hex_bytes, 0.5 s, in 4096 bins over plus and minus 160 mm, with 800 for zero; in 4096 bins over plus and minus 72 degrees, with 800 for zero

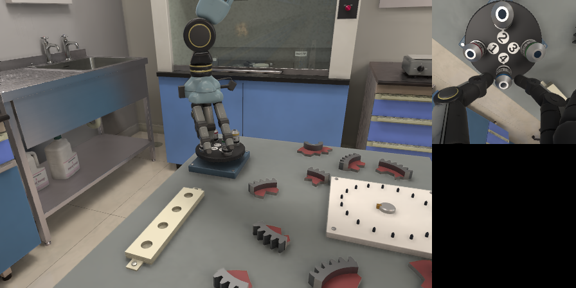R -44 324 825, 0 100 0, 34 0 -94, 36, tips 0 -31 176, 30 125 157, 0 29 178, -30 125 157. Camera 428, -1 39 92, 100 3 0

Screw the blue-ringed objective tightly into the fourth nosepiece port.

7FF801800800800800F078008DF7E88008008008007577CF800800800
